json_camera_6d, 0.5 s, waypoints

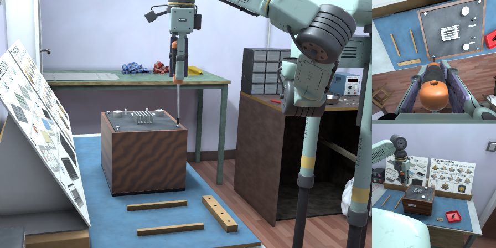R -17 -129 1083, -4 97 24, -10 -24 97, 29. Base. Camera 441, 4 -97 -24
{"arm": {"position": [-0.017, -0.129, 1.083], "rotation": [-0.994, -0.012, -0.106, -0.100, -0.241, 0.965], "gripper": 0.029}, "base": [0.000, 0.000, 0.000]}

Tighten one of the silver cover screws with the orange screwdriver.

{"arm": {"position": [-0.016, -0.128, 1.082], "rotation": [-0.409, 0.201, -0.890, -0.912, -0.124, 0.391], "gripper": 0.000}, "base": [0.000, 0.000, 0.000]}
